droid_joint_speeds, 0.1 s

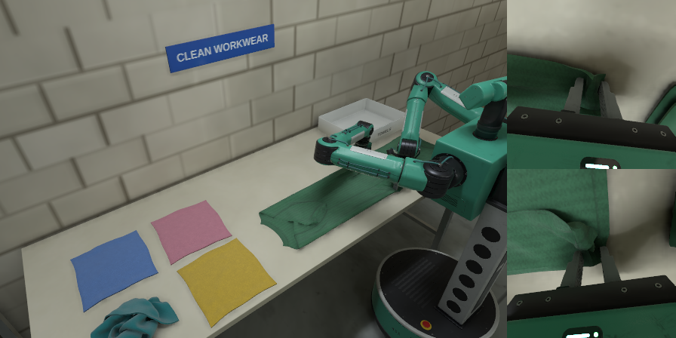R joints 110 -2 -110 125 -85 61 -58, 291 79 18, -1 2 -100, 1 -100 -2, 26. L joints 94 30 -101 108 90 -80 77, 530 82 17, 0 0 -100, 0 -100 0, 25. Torso joints 509. Base. Camera -368 1295 1025, 69 -43 -58, -56 -83 -5

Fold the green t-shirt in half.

[0.00, -0.04, 0.00, -0.03, 0.01, 0.02, 0.01, 0.79, -0.01, 0.05, 0.01, 0.02, -0.02, 0.03, 0.02, 0.79, 0.000, 0.000, 0.000, 0.00]
